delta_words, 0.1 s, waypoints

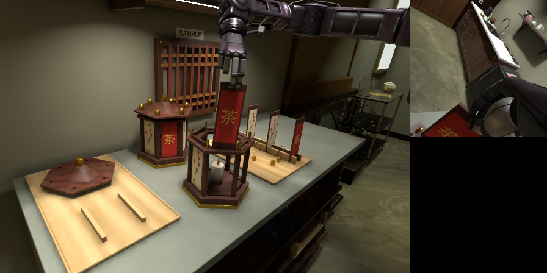R 74 95 582, -4 100 -4, 2 -4 -100, 0, tips 13 33 104, 20 46 105, 5 47 105, -9 36 47, -18 36 43. Base. Camera 446, 2 37 93, 100 -6 0

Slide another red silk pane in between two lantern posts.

R left 8 down 2 tipright 2 close 1t502513495i498494497m499495498r500500500l501499501 B500500500
